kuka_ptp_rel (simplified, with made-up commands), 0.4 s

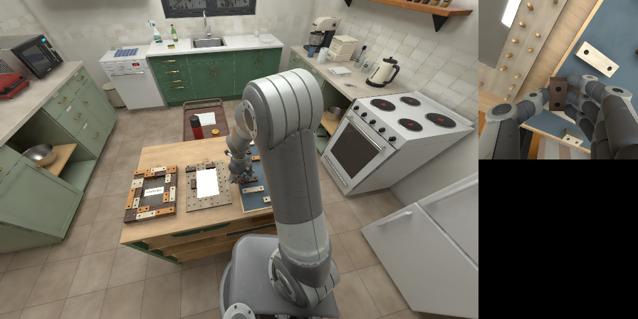R joints -33 26 -10 121 -6 38 57, 478 174 82, 2 -4 -100, 68 -73 4, 24, tips 0 -25 176, 30 22 178, 0 22 178, -30 22 178. Torso joints 831. Base. Camera 16 160 814, 63 3 -78, 4 -100 0

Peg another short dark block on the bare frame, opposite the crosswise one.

PTP_REL {A1 -8.44, A2 5.22, A3 -2.11, A4 -8.34, A5 1.33, A6 4.96, A7 19.53}
GRIP(9.4)
